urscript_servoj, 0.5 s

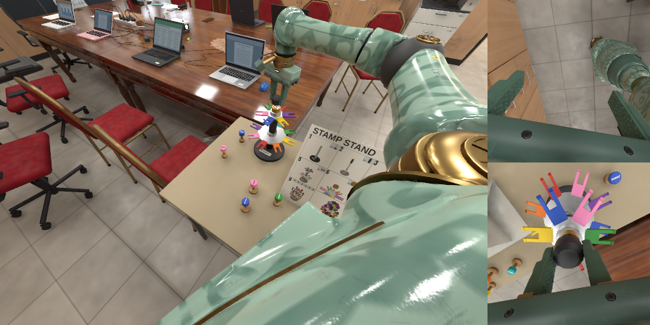R joints 92 66 -87 80 124 -111 136, 488 -478 1062, 0 0 -100, 100 5 0, 35. L joints 120 2 56 113 1 135 0, 170 502 1313, 0 0 -100, 0 -100 0, 110. Torso joints 393. Base. Head -37 53. Camera 108 -44 1422, 49 -36 -79, -60 -80 0
servoj([1.6082, 1.1563, -1.5179, 1.3920, 2.1729, -1.9302, 2.3804]) # right
rq_move(174) # right
servoj([2.0978, 0.0360, 0.9739, 1.9763, 0.0219, 2.3623, 0.0066]) # left
rq_move(0) # left
set_torso([0.393])
set_base([0.000, 0.000, 0.0000])
set_head([-0.6381, 0.9186])

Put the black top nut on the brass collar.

servoj([1.6059, 1.1617, -1.5174, 1.3987, 2.1707, -1.9258, 2.3805]) # right
rq_move(199) # right
set_base([0.000, 0.000, -0.0001])
